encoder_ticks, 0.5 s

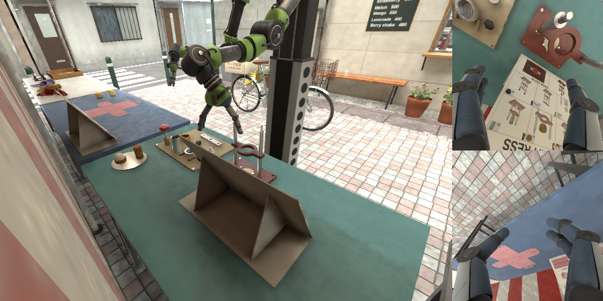R joints 44 10 88 -34 -72 -102, 428 -620 992, 24 -10 -97, 40 92 0, 60, tips 0 -39 145, 12 38 146, -12 38 146. L joints 4 42 46 -35 -108 -64, 659 323 1033, 0 0 -100, -58 82 0, 126, tips 0 75 145, 12 -74 147, -12 -74 147. Torso joints 821. Base. Camera 1046 899 1358, -50 -70 -52, -80 60 -4
2550,2161,3047,1662,1229,891,60,0,-39,145,12,38,146,-12,38,146,2096,2525,2570,1648,825,1321,126,0,75,145,12,-74,147,-12,-74,147,821,0,0,2048

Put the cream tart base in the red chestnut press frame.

2548,2161,3048,1661,1227,893,61,0,-40,145,12,39,146,-12,39,146,2097,2527,2566,1649,827,1321,126,0,75,145,12,-74,147,-12,-74,147,821,2,5,2113
